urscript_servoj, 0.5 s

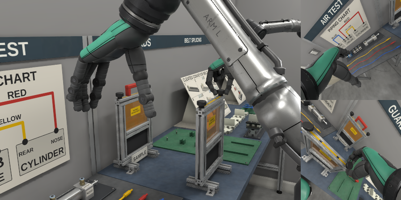R joints 147 56 -119 130 91 -69 60, 405 -137 280, -3 -6 -100, 98 20 -5, 19, tips 14 28 124, 24 63 124, 6 61 125, -10 42 56, -22 41 51. L joints 12 78 40 109 83 -102 12, 380 458 360, 0 0 -100, -100 0 0, 96, tips 15 12 123, 21 -106 124, 4 -106 125, -13 -107 122, -28 -104 102. Torso joints 294. Base. Camera 105 806 465, 51 -83 -21, -85 -52 -2
servoj([2.5606, 0.9816, -2.0709, 2.2728, 1.5805, -1.2097, 1.0472]) # right
rq_move(204) # right
set_thumb([0.014, 0.028, 0.124]) # right
set_index([0.024, 0.063, 0.124]) # right
set_middle([0.006, 0.061, 0.125]) # right
set_ring([-0.010, 0.042, 0.056]) # right
set_little([-0.022, 0.041, 0.051]) # right
servoj([0.2041, 1.3563, 0.6895, 1.9092, 1.4470, -1.7859, 0.2019]) # left
rq_move(0) # left
set_thumb([0.015, 0.012, 0.123]) # left
set_index([0.021, -0.106, 0.124]) # left
set_middle([0.004, -0.106, 0.125]) # left
set_ring([-0.013, -0.107, 0.122]) # left
set_little([-0.028, -0.104, 0.102]) # left
set_torso([0.294])
set_base([0.000, 0.000, 0.0000])

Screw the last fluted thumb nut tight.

servoj([2.5524, 0.5066, -2.0910, 2.0551, 1.7515, -1.7109, 2.1824]) # right
rq_move(243) # right
set_thumb([0.018, 0.039, 0.121]) # right
set_index([0.023, 0.059, 0.123]) # right
set_middle([0.006, 0.057, 0.123]) # right
set_ring([-0.011, 0.043, 0.056]) # right
set_little([-0.021, 0.041, 0.052]) # right
servoj([0.2034, 1.3557, 0.6884, 1.9080, 1.4464, -1.7845, 0.2009]) # left
set_base([0.000, 0.000, 0.0005])
